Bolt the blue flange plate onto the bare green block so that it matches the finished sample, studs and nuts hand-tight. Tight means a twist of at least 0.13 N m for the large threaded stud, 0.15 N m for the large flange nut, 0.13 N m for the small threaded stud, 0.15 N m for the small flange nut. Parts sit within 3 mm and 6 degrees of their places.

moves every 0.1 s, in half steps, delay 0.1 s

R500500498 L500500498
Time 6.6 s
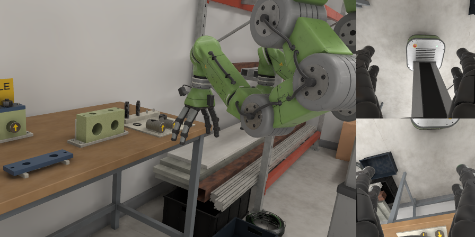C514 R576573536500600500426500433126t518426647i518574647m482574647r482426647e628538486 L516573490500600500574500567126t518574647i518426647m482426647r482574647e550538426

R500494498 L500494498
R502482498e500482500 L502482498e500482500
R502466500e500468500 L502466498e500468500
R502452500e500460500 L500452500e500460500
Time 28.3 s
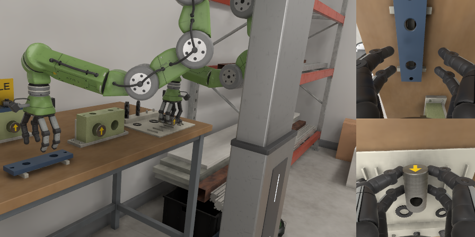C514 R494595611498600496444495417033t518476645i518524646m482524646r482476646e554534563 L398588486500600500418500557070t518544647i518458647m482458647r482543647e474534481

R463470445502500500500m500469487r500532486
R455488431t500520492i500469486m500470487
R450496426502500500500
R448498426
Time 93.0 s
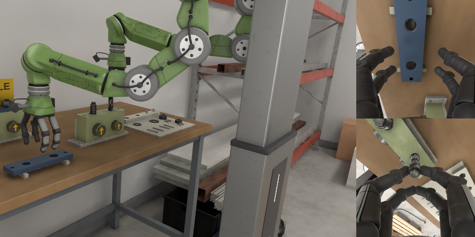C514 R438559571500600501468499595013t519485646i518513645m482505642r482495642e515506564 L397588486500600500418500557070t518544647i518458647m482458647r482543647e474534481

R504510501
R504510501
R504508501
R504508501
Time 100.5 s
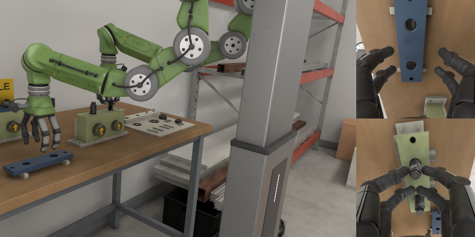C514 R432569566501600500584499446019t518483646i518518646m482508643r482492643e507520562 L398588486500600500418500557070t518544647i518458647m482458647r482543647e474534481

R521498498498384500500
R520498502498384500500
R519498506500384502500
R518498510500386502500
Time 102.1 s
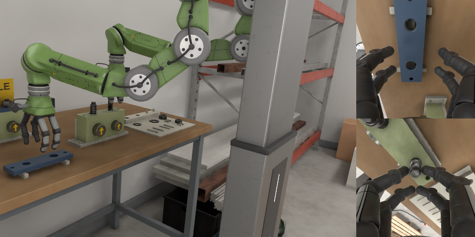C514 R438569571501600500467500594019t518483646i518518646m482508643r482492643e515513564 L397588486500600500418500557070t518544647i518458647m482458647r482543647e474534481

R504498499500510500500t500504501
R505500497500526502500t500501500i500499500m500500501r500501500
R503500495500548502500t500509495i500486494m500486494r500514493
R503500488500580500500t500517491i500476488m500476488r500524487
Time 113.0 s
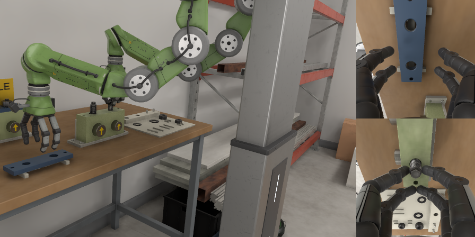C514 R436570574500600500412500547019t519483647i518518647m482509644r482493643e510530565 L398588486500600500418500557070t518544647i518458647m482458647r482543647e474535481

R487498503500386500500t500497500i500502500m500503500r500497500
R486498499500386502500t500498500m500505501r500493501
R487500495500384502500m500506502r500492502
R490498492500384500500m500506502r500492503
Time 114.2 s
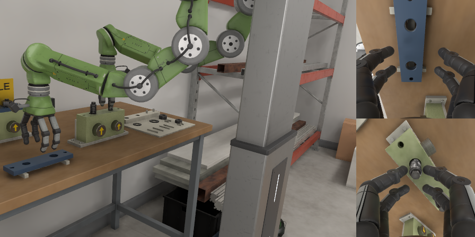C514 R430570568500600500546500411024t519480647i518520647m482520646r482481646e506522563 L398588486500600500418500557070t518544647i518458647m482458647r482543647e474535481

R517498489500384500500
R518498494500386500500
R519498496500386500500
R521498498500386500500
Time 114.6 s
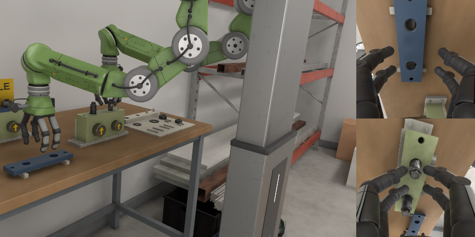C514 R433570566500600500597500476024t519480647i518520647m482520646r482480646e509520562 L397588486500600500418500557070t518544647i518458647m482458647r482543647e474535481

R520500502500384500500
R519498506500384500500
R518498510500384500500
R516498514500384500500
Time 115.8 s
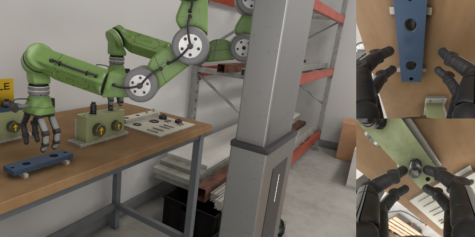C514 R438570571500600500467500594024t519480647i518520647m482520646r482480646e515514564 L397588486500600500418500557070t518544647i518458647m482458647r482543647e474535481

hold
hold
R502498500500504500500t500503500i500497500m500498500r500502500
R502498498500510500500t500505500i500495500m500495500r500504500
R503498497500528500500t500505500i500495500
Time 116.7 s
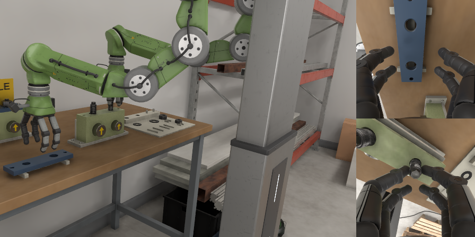C514 R438570569501600500514500599015t518485647i518516647m482512645r482487645e515515563 L398588486500600500418500557070t518544647i518458647m482458647r482543647e474535481

R493498486500620500500t500519491i500473486m500482490r500519490
R490498488500622502500t500518492i500474487m500486493r500514493
R488498489502620502500t500517492i500475488m500488494r500513494
R487498495500620500500t500516493i500476489m500488495r500512495
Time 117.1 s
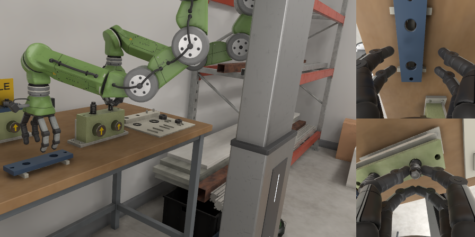C514 R436570566500600500585500552013t518486646i518515646m482505642r482494642e513519562 L397588486500600500418500557070t518544647i518458647m482458647r482543647e474535481

R486496499500622500500i500477490m500489495r500511495
R485498501500622500500t500515494m500490495
R485498505500620500500t500514494i500478490m500491495r500510495
R488498510500620500500t500513495i500479491m500492496r500509496
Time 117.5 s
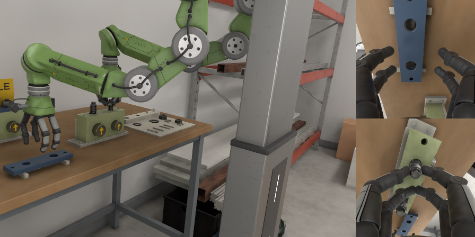C514 R432571566500600500594500467014t518486646i518515646m482505643r482494643e509521562 L397588486500600500418500557070t518544647i518458647m482458647r482543647e474535481

R491498512500620500500i500481492m500493497r500507497
R493498515502622500500t501512495
R496498518502622500500i500482493m500494497r500506497
R501498516500620500500t500511496i500483494m500495498r500505498
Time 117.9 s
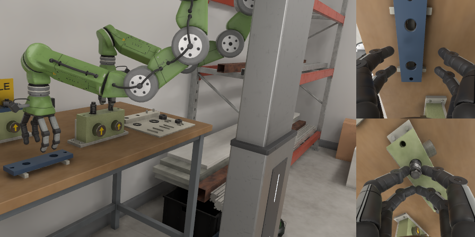C514 R430571568500600500533500406014t518485646i518515646m482505643r482494643e506522563 L397588486500600500418500557070t518544647i518458647m482458647r482543647e474535481

R504498517500620502500
R508498518500620500500i500484494
R513498517500620500500t500510496i499485494m500496498r500504498
R514498513500622500500i499487494m500498499r500503499
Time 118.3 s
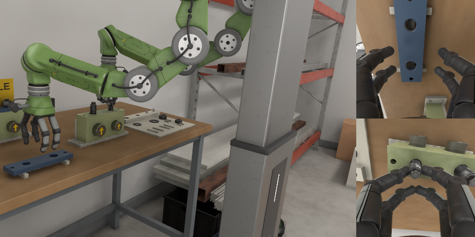C514 R430570572500600500448500414014t518485647i518515647m482505643r482493643e505524565 L397588486500600500418500557070t518544647i518458647m482458647r482543647e474535481

R516498510500622500500t501509496i499488495m500499499r500502499
R519498506500620500500t501508497r500501500
R522498505500620500500
R522500501500620500500t500509497i499486495m500497499r500503499
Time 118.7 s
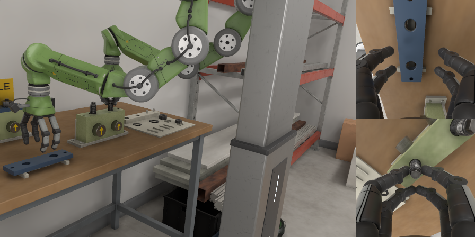C514 R433571574500600500401500486015t519485647i518515647m482506643r482493643e507527565 L397588486500600500418500557070t518544647i518458647m482458647r482543647e474535481

R521498496500618500500
R518498494500602500500
R511500494500578500500
R507498495500544500500t500508497i499487495m500498499r500501499
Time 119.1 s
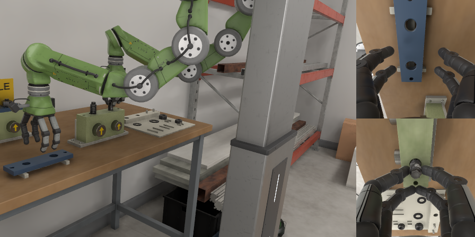C514 R437571573500600500421500561015t518485647i518516647m482506643r482493643e510531565 L398588486500600500418500557070t518544647i518458647m482458647r482543647e474535481

R504498499500516500500t500507497i499489496m500499500
Rt500505498i499492497m500503501r500497501
Rt500504499i499494498m500504502r500496502
R504498501500498500500t500503499i499495498m500503501r500497501
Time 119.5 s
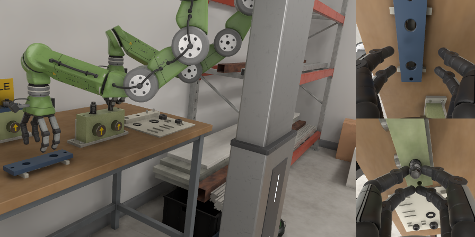C514 R437571573500600500430500571015t518485647i518516647m482508644r482491644e510531565 L397588486500600500418500557070t518544647i518458647m482458647r482543647e474535481

R504498501500492500500t500501500i500498500m500499500r500501500
R502500502500480500500t500500499i500501500m500498499r500502499
R495500505500444500500t500499500m500499499r500501499
R490498508500408500500t500498499i500501499m500501499r500499499
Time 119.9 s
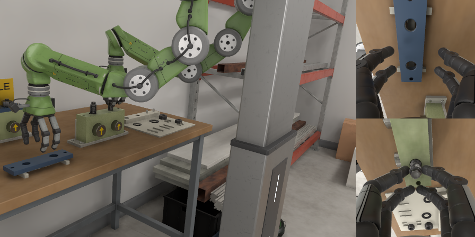C514 R437571573500600500422500562018t518484647i518517647m482508644r482491644e510531565 L397588486500600500418500557070t518544647i518458647m482458647r482543647e474535481

R487498505498388500500t500497500i500502500m500503500r500497500
R487498503500384500500t500496500i500503500m500504500r500496500
R486498499500384502500t500498500m500506501r500495501
R487498495500384502500m500507502r500494502
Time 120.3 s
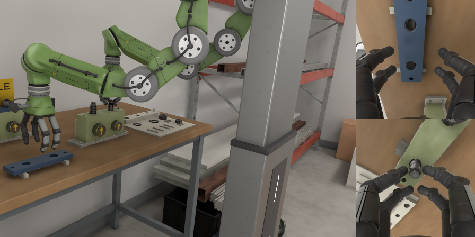C514 R433571574500600500401500486023t518480647i518519647m482511644r482488644e508528566 L397588486500600500418500557070t518544647i518458647m482458647r482543647e474535481

R488498491500384500500m500506502r500494502
R492498488500386500500m500505502
R495498487500386500500r500497501
R497498485500384502500m500502501
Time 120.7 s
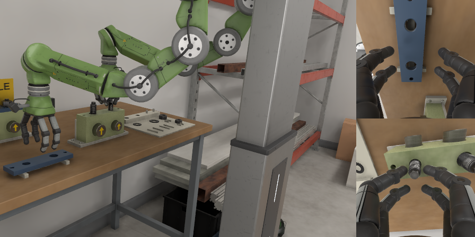C514 R430571572500600500445500417024t518480647i518520647m482518646r482482646e505525565 L397588486500600500418500557070t518544647i518458647m482458647r482543647e474535481

R499498485500386502500
R503498484500386500500
R506498483500384500500
R510498484500384500500
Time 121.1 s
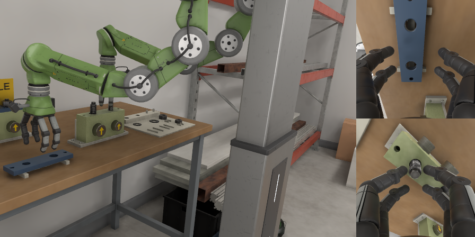C514 R430571569500600500526500404024t518480647i518520647m482519647r482481646e505523564 L398588486500600500418500557070t518544647i518458647m482458647r482543647e474535481

R513498486500386500500
R517498489500386500500
R518498494500386502500
R519500496500384500500
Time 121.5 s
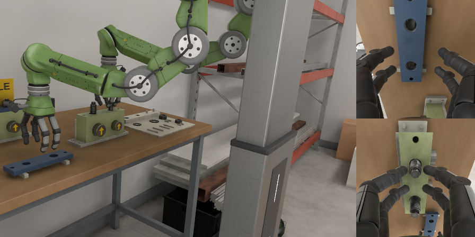C514 R432571566500600500590500456024t518480647i518520647m482519647r482481646e507522562 L397588486500600500418500557070t518544647i518458647m482458647r482543647e474535481

R521500498500384500500
R520498502500386500500
R519498508500386500500
R518498510500386500500
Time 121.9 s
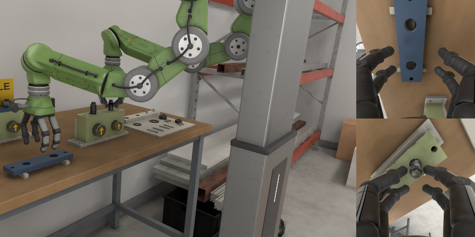C514 R435571566500600500592500538024t518480647i518520647m482519647r482481646e511521562 L398588486500600500418500557070t518544647i518458647m482458647r482543647e474535481

R516500512500384500500
R513498515500384500500
R508498518500386500500
R506498518500388500500
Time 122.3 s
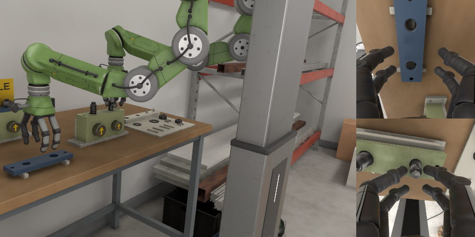C514 R438571568500600500532500595024t518480647i518520647m482519647r482481646e514519563 L398588486500600500418500557070t518544647i518458647m482458647r482543647e474535481

R503498515500404500500
R502500511500424500500
R501498506500458500500
R503498503500486500500
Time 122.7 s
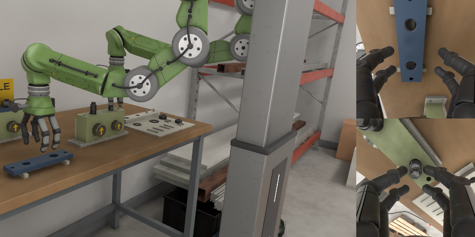C514 R438571571500600500469500595024t518480647i518520647m482519647r482481646e515516564 L397588486500600500418500557070t518544647i518458647m482458647r482543647e474535481

R502498500
hold
Rt500503500i500496499m500497500r500502500
R504498501500504500500t500505500i500494499m500495500r500504500
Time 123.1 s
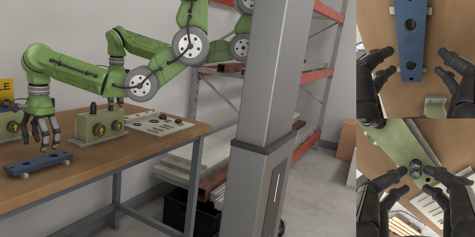C514 R438571571500600500467500594024t518480647i518520647m482519647r482481646e515516564 L398588486500600500418500557070t518544647i518458647m482458647r482543647e474535481

R504498499500510500500t500505500m500495500
R505498497500526500500t500504500i500496500r500504500
R504498493500548500500t500509496i500486494m500487494r500512495
R503500488500580500500t500518491i500473486m500475486r500525487
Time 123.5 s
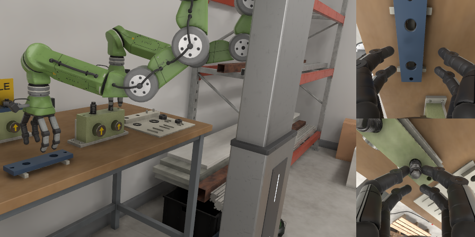C514 R438571571500600500481500598016t518484647i518517647m482514647r482486646e515516564 L397588486500600500418500557070t518544647i518458647m482458647r482543647e474535481

R501500484500606500500t500520489i500470483m500474485r500525486
R499498484500618500500t500517492i500474487m500484492r500515492
R495498485500620502500t500517492i500473487r500516492
R491498486500620502500
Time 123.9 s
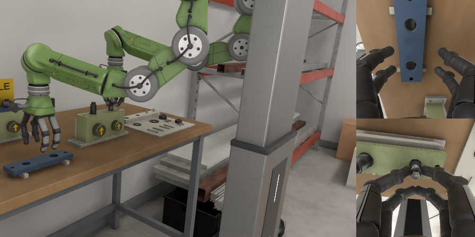C514 R437571567501600500555500584013t518486646i518515646m482505642r482494642e514519563 L397588486500600500418500557070t518544647i518458647m482458647r482543647e474535481

R488498489500620500500i500474488r500515493
R487498493500622500500t500517493m500485493
R486498497500622500500t500516493i500475489m500486493r500514493
R487498501500620500500i500476489m500487493r500513493
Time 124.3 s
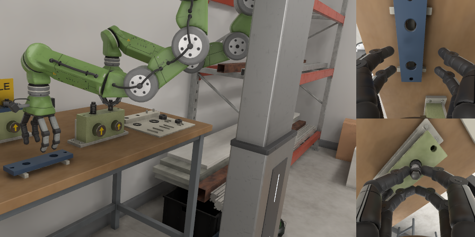C514 R434571566500600500599500511013t518486646i518515646m482504643r482494643e511521562 L397588486500600500418500557070t518544647i518458647m482458647r482543647e474535481

R487498505500622500500t500515493i500478490m500488494r500512494
R488498508500622500500t500514494i500479491m500489495r500511495
R489498512500620500500i500480491m500490495r500510495
R493498515500620500500t500513495i500480492m500491496r500510496
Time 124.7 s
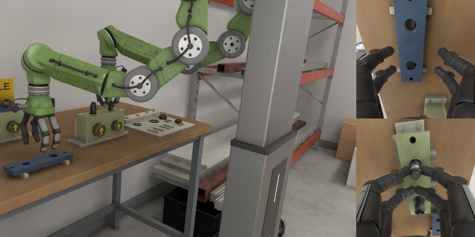C514 R431571567500600500571499429013t518486646i518515646m482505643r482494643e507523562 L397588486500600500418500557070t518544647i518458647m482458647r482543647e474535481

R496498518500620500500i500481492r500509496
R500498518502622500500t500512495m500492496
R504498519502622500500i500482492r500508496
R506498518500620500500t500511496i500483493m500493497r500507497
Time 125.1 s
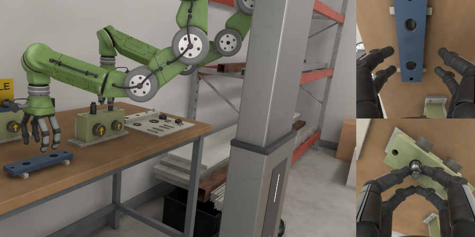C514 R430571570500600500490500401014t518486646i518515646m482505643r482493643e505524564 L398588486500600500418500557070t518544647i518458647m482458647r482543647e474535481

R511498517500620500500t500510496i500484494m500494498r500506498
R513498515500620500500
R516498512500620500500i500485494m500495498r500505498
R519498508500622500500t500509497i500486495m500496498r500504498
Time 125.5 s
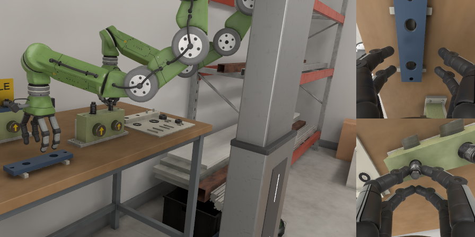C514 R432571573500600500417500445014t518485646i518515646m482505644r482493644e506526565 L398588486500600500418500557070t518544647i518458647m482458647r482543647e474535481

R520498504500622500500i500487495m500497498
R520500500500620500500t500508497i500488496r500503499
R521500496500618500500i500489496m500498499r500502499
R517500496500602500500t500507497m500499499
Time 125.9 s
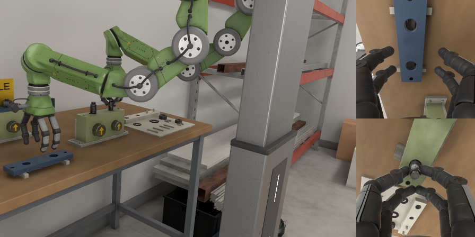C514 R435571574500600500405500530014t518485647i518515646m482506643r482493644e509530565 L397588486500600500418500557070t518544647i518458647m482458647r482543647e474535481

R513500495500578500500i499490496r500501499
R509498496500544500500
Rt501509497i499488496m500496499r500503499
R504498501500502500500i499487495
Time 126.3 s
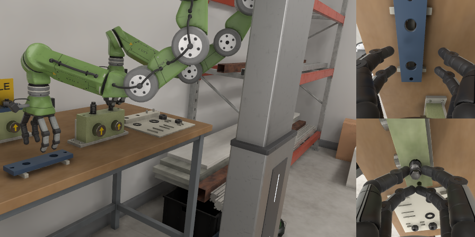C514 R437571573500600500429500570015t518485646i518516647m482506643r482492643e511532565 L397588486500600500418500557070t518544647i518458647m482458647r482543647e474535481

Rt500506498i499491496m500500501r500500501
Rt500503499i499494498m500502501r500499501
R502500500500492500500t500501500i500498500m500501500r500500499
R500500502500480500500t500499500i500500501m500500499r500500499
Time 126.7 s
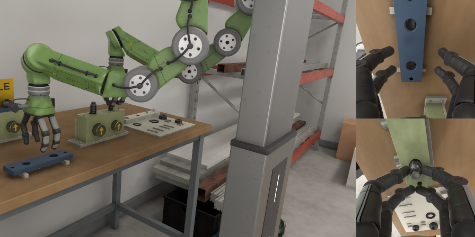C514 R437571573500600500429500570015t518485647i518516647m482507644r482492645e511532565 L397588486500600500418500557070t518544647i518458647m482458647r482543647e474535481

R497498505500444500500i500501500m500500499r500499499
R490498508500408500500t500498499i500502499m500502499r500498500
R487498505500388500500t500498499i500502499m500503500r500497500
R485498503500386500500t500496500i500503500m500504501r500496501
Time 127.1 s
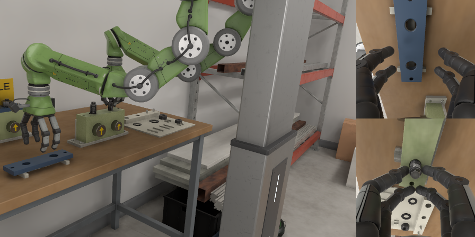C514 R435571574500600500404500528020t519483647i518518647m482508643r482490644e509530565 L398588486500600500418500557070t518544647i518458647m482458647r482543647e474535481

R486498499500386500500i500502500r500497500
R489498496500386502500t500499500i500501500m500507501r500495501
R490498492500386502500m500507502r500494502
R490498490500386500500m500507502
